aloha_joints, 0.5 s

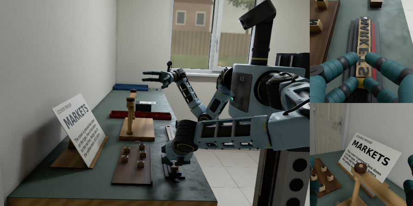R joints 10 18 38 126 -89 86 -135, 453 -280 283, 67 74 -7, 74 -65 19, 112, tips 19 -66 131, 19 66 131, -19 66 131, -19 -66 131. L joints 72 81 -92 119 -52 48 -165, 387 170 60, 4 -77 -64, -100 -4 -1, 7, tips 19 12 131, 19 -11 131, -19 -11 131, -19 10 131. Torso joints 647. Base. Camera 496 932 403, -4 -98 -19, -100 3 5
[1.253, 1.419, -1.611, 2.075, -0.906, 0.830, -2.883, 0.06, 0.019, 0.012, 0.131, 0.019, -0.011, 0.131, -0.019, -0.011, 0.131, -0.019, 0.010, 0.131, 0.170, 0.314, 0.667, 2.205, -1.549, 1.507, -2.365, 1.00, 0.019, -0.066, 0.131, 0.019, 0.066, 0.131, -0.019, 0.066, 0.131, -0.019, -0.066, 0.131, 0.647, 0.000, 0.000, 0.000]

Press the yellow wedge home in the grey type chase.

[1.294, 1.470, -1.543, 1.972, -0.830, 0.901, -2.852, 0.45, 0.019, 0.034, 0.131, 0.019, -0.033, 0.131, -0.019, -0.033, 0.131, -0.019, 0.034, 0.131, 0.169, 0.313, 0.667, 2.206, -1.549, 1.507, -2.365, 1.00, 0.019, -0.066, 0.131, 0.019, 0.066, 0.131, -0.019, 0.066, 0.131, -0.019, -0.066, 0.131, 0.647, 0.000, 0.000, 0.000]
